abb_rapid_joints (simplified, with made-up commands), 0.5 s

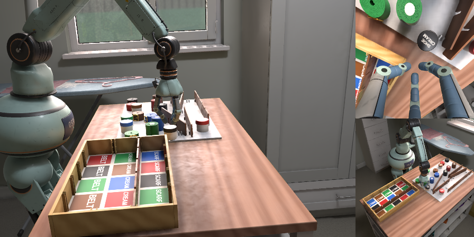R joints 18 39 99 2 38 -20, 488 -164 104, -1 0 -100, 100 2 -1, 19, tips 0 -18 146, 15 9 146, -15 9 146. Torso joints 314. Base. Camera 441 -1333 475, 6 95 -30, 100 -8 -4
MoveAbsJ [18.1,39.2,99.0,1.8,37.7,-20.4], v10, fine, tool0;
g_MoveTo 19.2;
Set_thumb [0.0,-17.6,146.2];
Set_index [15.5,9.2,146.4];
Set_middle [-14.7,8.8,146.1];
Set_torso [313.9];
Set_base [0.0,0.0,0.0];

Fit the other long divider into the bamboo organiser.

MoveAbsJ [5.1,41.5,93.3,0.7,40.8,-6.6], v300, fine, tool0;
g_MoveTo 19.4;
Set_thumb [0.0,-17.0,146.2];
Set_index [15.0,9.3,146.4];
Set_middle [-14.1,8.8,145.5];
Set_base [0.1,0.0,0.0];
